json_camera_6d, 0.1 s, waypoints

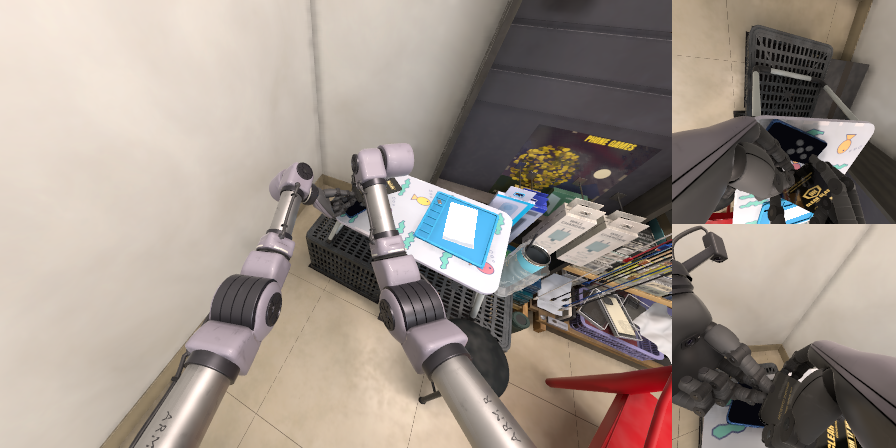R 80 -97 722, -6 63 77, -26 -75 60, 62, tips 15 9 124, 24 87 125, 5 85 125, -12 41 58, -28 39 53. L 51 -90 719, 96 -22 16, 0 -60 -80, 0, tips 15 -42 124, 21 -52 125, 5 -52 125, -12 -43 56, -28 -41 51. Base. Head -3 53. Camera 1150, -1 -60 -80
{"right": {"position": [0.080, -0.097, 0.722], "rotation": [-0.964, 0.166, -0.207, -0.259, -0.755, 0.603], "gripper": 0.062, "thumb": [0.015, 0.009, 0.124], "index": [0.024, 0.087, 0.125], "middle": [0.005, 0.085, 0.125], "ring": [-0.012, 0.041, 0.058], "little": [-0.028, 0.039, 0.053]}, "left": {"position": [0.051, -0.090, 0.719], "rotation": [-0.268, -0.772, 0.576, -0.002, -0.597, -0.802], "gripper": 0.000, "thumb": [0.015, -0.042, 0.124], "index": [0.021, -0.052, 0.125], "middle": [0.005, -0.052, 0.125], "ring": [-0.012, -0.043, 0.056], "little": [-0.028, -0.041, 0.051]}, "base": [0.000, 0.000, 0.000], "head": [-0.052, 0.929]}

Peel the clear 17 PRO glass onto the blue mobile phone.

{"right": {"position": [0.091, -0.094, 0.720], "rotation": [-0.964, 0.177, -0.198, -0.262, -0.747, 0.611], "gripper": 0.048, "thumb": [0.015, 0.015, 0.124], "index": [0.024, 0.083, 0.125], "middle": [0.005, 0.083, 0.125], "ring": [-0.011, 0.040, 0.059], "little": [-0.027, 0.038, 0.054]}, "left": {"position": [0.061, -0.087, 0.718], "rotation": [-0.263, -0.770, 0.581, -0.007, -0.600, -0.800], "gripper": 0.000, "thumb": [0.018, -0.065, 0.114], "index": [0.020, -0.040, 0.119], "middle": [0.005, -0.042, 0.119], "ring": [-0.012, -0.042, 0.056], "little": [-0.027, -0.040, 0.051]}, "base": [-0.019, -0.031, -0.061], "head": [-0.067, 0.933]}
